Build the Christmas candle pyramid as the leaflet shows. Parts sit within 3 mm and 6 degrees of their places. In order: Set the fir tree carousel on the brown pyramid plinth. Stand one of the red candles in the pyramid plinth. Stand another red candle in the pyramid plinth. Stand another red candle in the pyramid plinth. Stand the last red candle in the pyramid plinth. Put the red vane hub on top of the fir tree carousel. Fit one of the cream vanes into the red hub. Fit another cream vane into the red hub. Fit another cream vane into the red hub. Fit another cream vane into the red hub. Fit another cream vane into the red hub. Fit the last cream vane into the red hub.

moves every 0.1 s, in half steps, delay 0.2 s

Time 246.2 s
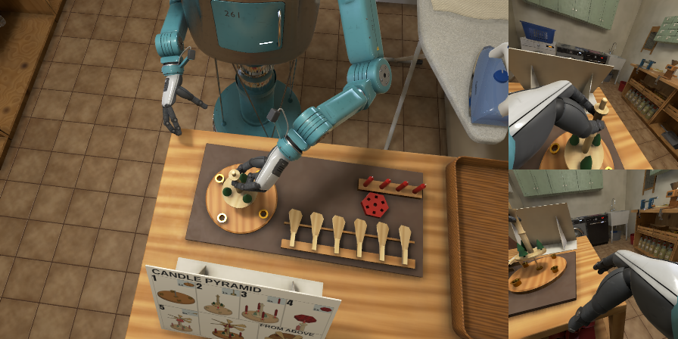C571 R445733374556566450436496423096t515488623i521606624m504606625e435719489 L484700315419558508509500600003t515466624i516441625m507455563e572699386

L502550502
L502546502
L502536502
L500524502
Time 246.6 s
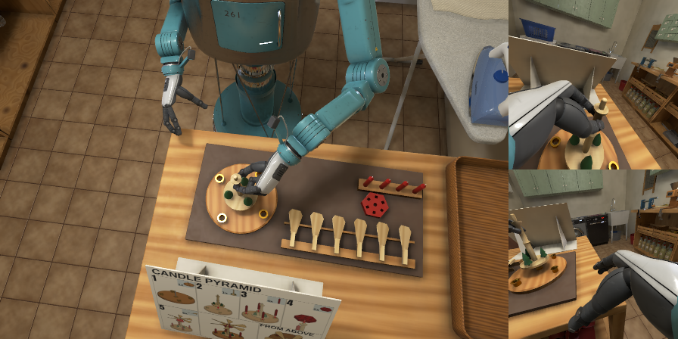C571 R445733374556566450436496423096t515488623i521606624m504606625e435719489 L484708315419558508509500600003t515466624i516441625m507455563e572703389

L500514500
L500506500
L500502500
hold
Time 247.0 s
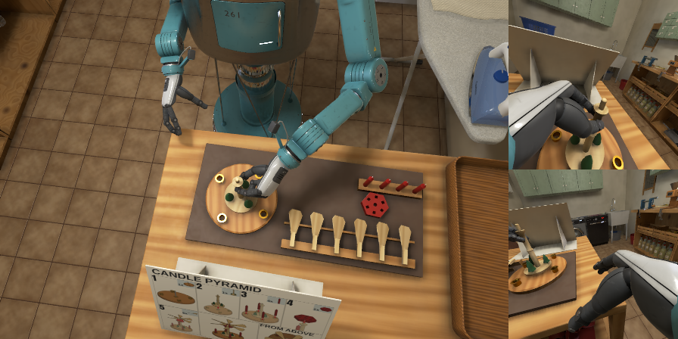C571 R445733374556566450436496423096t515488623i521606624m504606625e435719489 L485715316419557508509500600003t515466624i516441625m507455563e572705391

hold
Lt502484494i502512495
Lt501496500i501501500m500504508
Lt500519503i502479503m498495538
Lt498536502i505463501m498462559
Lt500544498i506465500m497440552
Lt500532496m499448527
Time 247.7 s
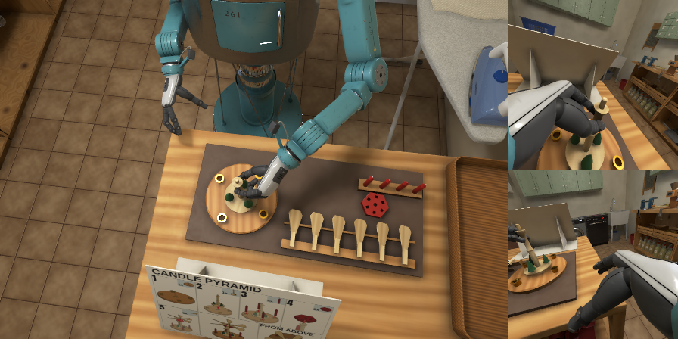C571 R445733374556566450436496423096t515488623i521606624m504606625e435719489 L485715316419558508509500600013t515473626i516430628m507459585e572705391

Lt501517496i504486497m503472505
Lm503486499
hold
Li501497499m501494500
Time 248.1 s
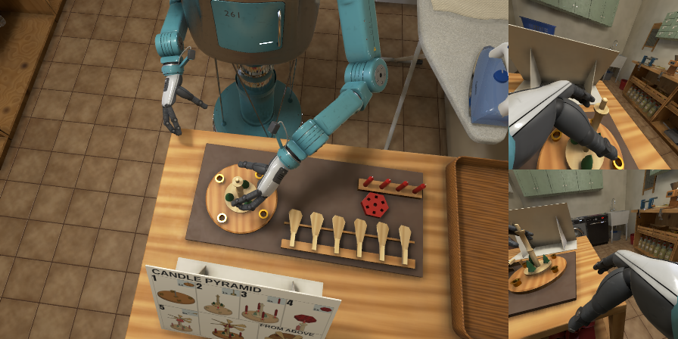C571 R445733374556566450436496423096t515488623i521606624m504606625e435719489 L485715316419558508509500600096t515511623i523399626m505401626e572705391

L512490500
L532478497
L553474499500496500500
L566476503498488502500t500498501i500503501m500503500
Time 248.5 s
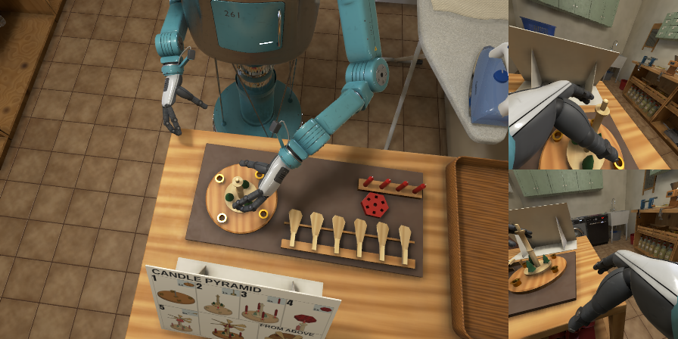C571 R445733374556566450436496423096t515488623i521606624m504606625e435719489 L486714316419558508509500600096t515512623i524394624m506394625e573705391

L584486511498478502500
L604496517498468502500t500495502i500503501m500501500
L613502524497462505500t500492501i500506501m500504500
L615504523497460505500t500495501i500506500m500506500
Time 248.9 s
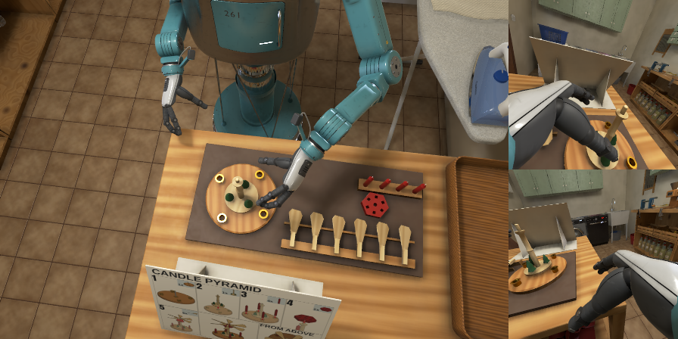C571 R445733374556566450436496423096t515488623i521606624m504606625e434719489 L500710316418557500500501600096t515511623i524396625m506396625e583704396

L613504524497460505500t500492500i500510500m500511500
L613504524497460505500t500495500i500510500m500512500
L615504523497458505500t500491500i500511500m500512500e535508581
L615502521496458503500t500490500i500511500m500512500e524508577
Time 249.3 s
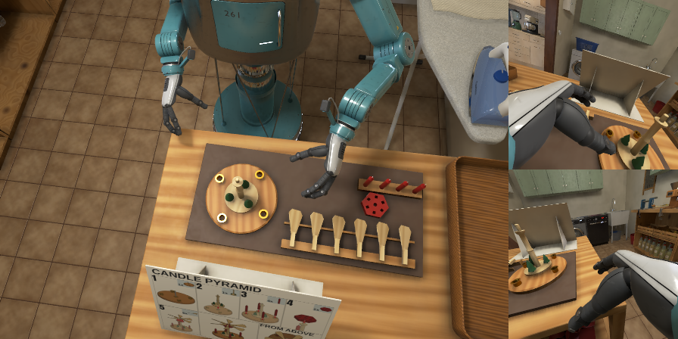C571 R445733374556566450436496423096t515488623i521606624m504606625e434719489 L528710320420553471468503595082t515502625i524406626m506404625e596708413

L613502522496460503500t500490500i500510500m500512500e511510575
L613504522497460505500t500490500i500511500m500512500e502512571
L613508522497458505500t500491500i500512500m500512500e493516567
L613512522499458504500t500490500i500505500m500505500
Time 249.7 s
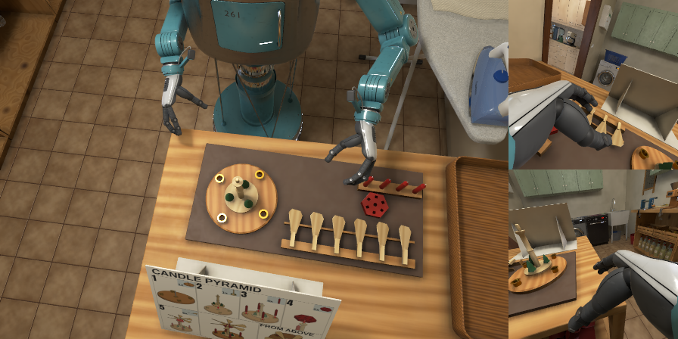C571 R445733374556566450436496423096t515488623i521606624m504606625e434719489 L549710324430551450444504583060t515493625i524418626m506417626e601710430

L613518522499458504500t500490500i500505500m500505500
L610526520497456505500t500500499
L608532520497456505500t500495499i500506499m500506499e457530540
L606538519497458505500t500497500i500501500m500501500e457528529
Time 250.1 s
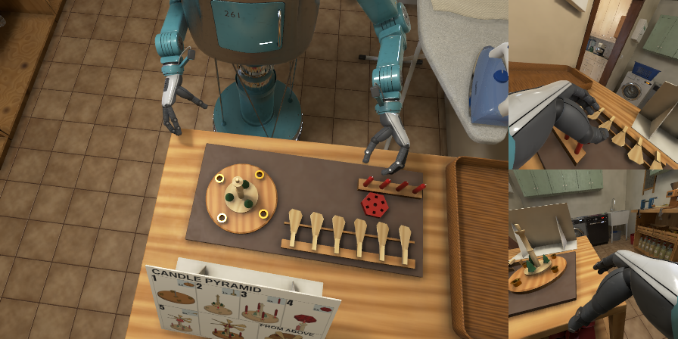C571 R445733374556566450436496423096t515488623i521606624m504606625e434720489 L577712328449547428419503559037t515480625i524428626m506428626e599713443

L606544519498458502500t500494499i500503499m500502499e451528518
L604548517498458502500t500501500i500499500m500498500e446528507
L586550509496464503500t500499500i500499500e449528492
L562554493498472502500e454526477
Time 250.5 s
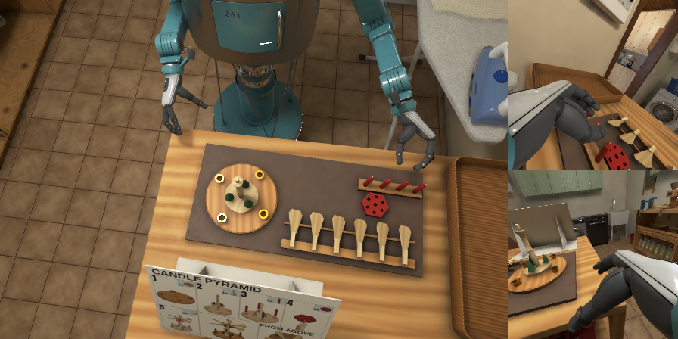C571 R445733374556566450436496423096t515488623i521606624m504606625e435720489 L598718331469544416406502535032t515477624i524431625m506431625e591719450

L535548481500482502500
L511536475
L499524484
L499510494
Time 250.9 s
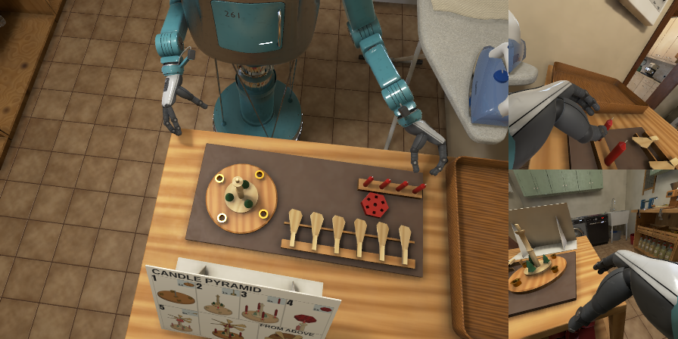C571 R445733374556566450436496423096t515488623i521606624m504606625e435720489 L613730329487542410401500515032t515477624i524430625m506429625e582724447

hold
hold
hold
L497506484
L496512470498500500500t500496500i500502500m500502500
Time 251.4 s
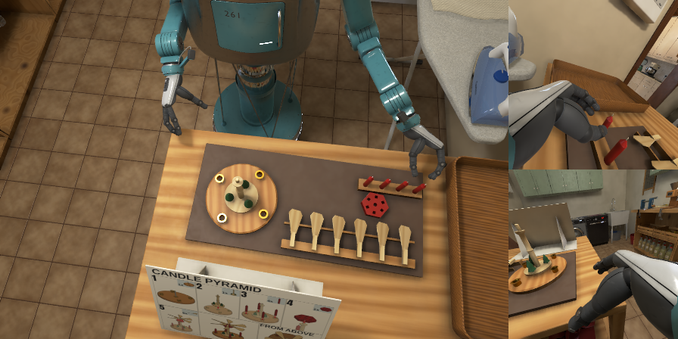C571 R445733374556566450436496423096t515488623i521606624m504606625e435720489 L613732328487543410401500515032t515476624i524430625m506429625e580725445

R500500500 L495514466t500498500
L496514470i500501500m500501500
L498510480t500495499i500503499m500503499
L498504490t500496500i500505500m500504500
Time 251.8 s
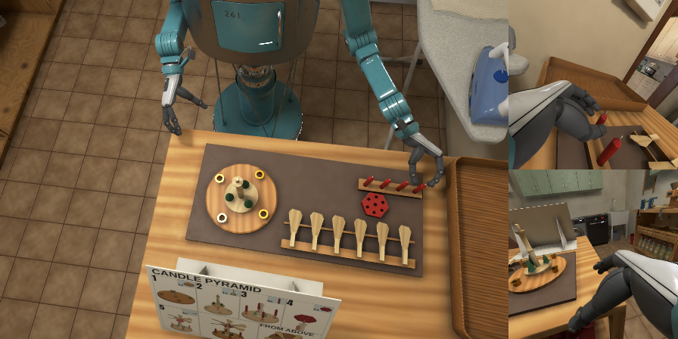C571 R445733374556566450436496423096t515488623i521606624m504606625e435720489 L613734323487542410401500515028t516474624i524431625m506431625e578725440

Li500504500
L500500500t499498501i500503501m500504501
Lt499497500i500504500m500504500
Lt500496500i500505500m500505500
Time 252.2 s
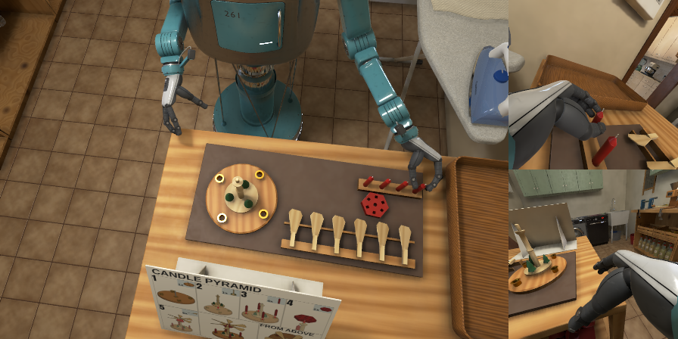C571 R445733374556566450436496423096t515488623i521606624m504606625e435720489 L612735320487542410401500515020t516470624i524436625m506435625e577725437

Lt500495500i500506500m500505500
Lt500496500i500505500m500505500
Lt500498500i500506500m500505500
Lt500497499i500502499m500501499
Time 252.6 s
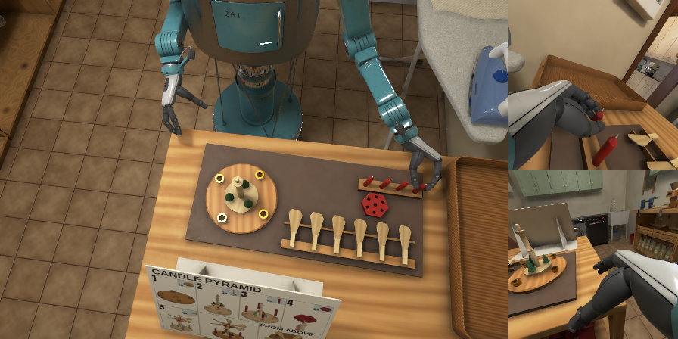C571 R445733374556566450436496423096t515488623i521606624m504606625e435720489 L612735320487542410401500515012t515467624i524440626m506439625e577725437

Lt501492497i499503498m500502498
Lt501486495i499504497m500504497
L500496500t501486496i499506498m500505498
L500476500
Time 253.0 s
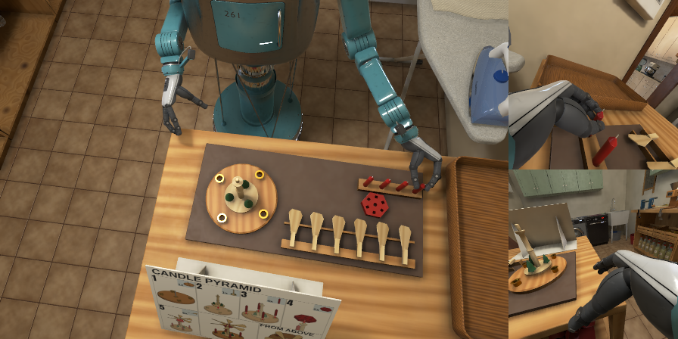C571 R445733374556566450436496423096t515488623i521606624m504606625e435720489 L612735320487542410401500515010t515466624i524442625m506441625e577725437

L498452500e522492497
L489428496500502500500m499506497e531486494
L476418491500508500500
L447426480500518500500
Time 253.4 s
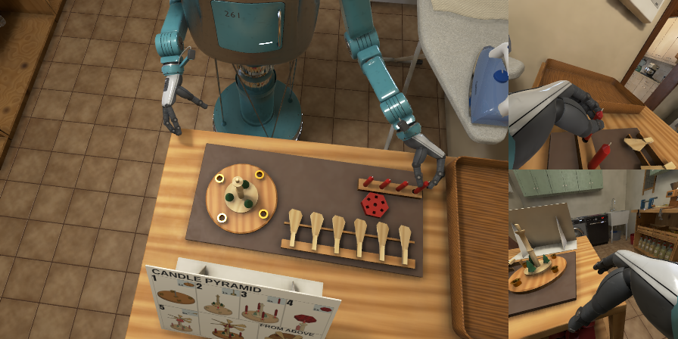C571 R445733374556566450436496423096t515488623i521606624m504606625e435720489 L612728320487542410401500515008t515465624i524442625m507441625e579725437

L420446470500526500500
L402466463500532500500
L396482460500536500500e513490473
L394490461500536500500e512488469
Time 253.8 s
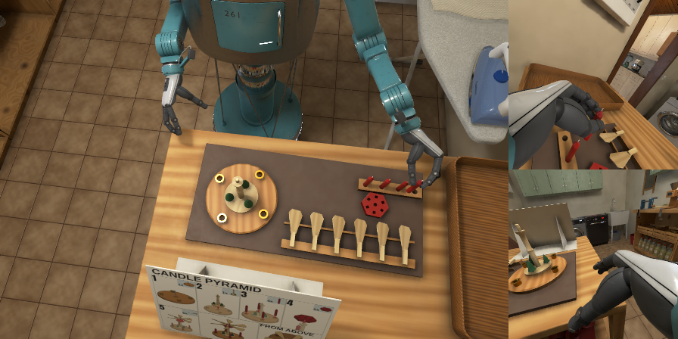C571 R445733374556566450436496423096t515488623i521606624m504606625e435719489 L601715316476542412403500526008t515465624i524442625m506441625e584722433

L392492461500536500500e507488464
L391492459500536500500e504488458
L391492459500536502500e500486453
L393492459500534502500e495484448
